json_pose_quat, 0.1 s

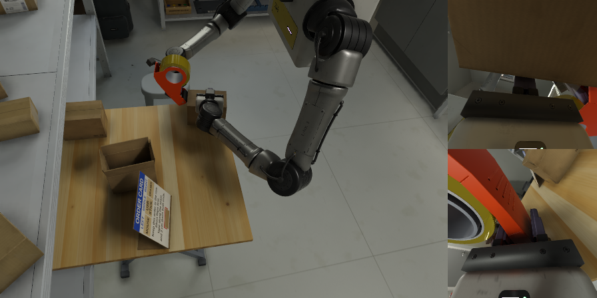R 425 -59 243, 18 98 -4, 65 -15 -74, 30. L 293 -36 234, -21 -93 -30, 98 -22 0, 0. Base. Camera 485 826 1079, -18 -57 -80, -98 21 7
{"right": {"position": [0.425, -0.059, 0.243], "rotation": [0.621, -0.695, -0.194, -0.305], "gripper": 0.030}, "left": {"position": [0.293, -0.036, 0.234], "rotation": [0.371, 0.627, 0.505, -0.463], "gripper": 0.000}, "base": [0.000, 0.000, 0.000]}

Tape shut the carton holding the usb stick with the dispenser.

{"right": {"position": [0.416, -0.057, 0.252], "rotation": [0.593, -0.680, -0.247, -0.354], "gripper": 0.000}, "left": {"position": [0.293, -0.034, 0.231], "rotation": [0.368, 0.629, 0.507, -0.459]}}
